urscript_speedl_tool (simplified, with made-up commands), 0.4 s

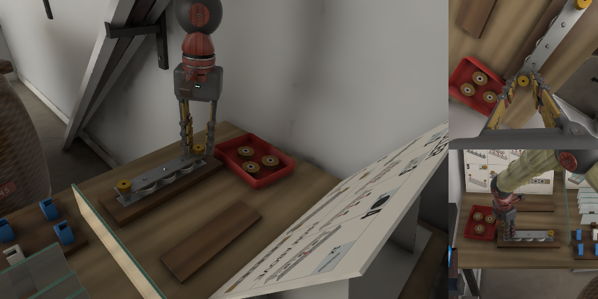R -43 350 538, -1 100 0, -99 -1 14, 33. Camera 418, 3 56 83, 100 -5 0

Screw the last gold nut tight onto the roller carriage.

speedl(in_tool([0.000, 0.001, 0.000, 0.01, 0.01, -2.08]), a=5)
rq_move(191)
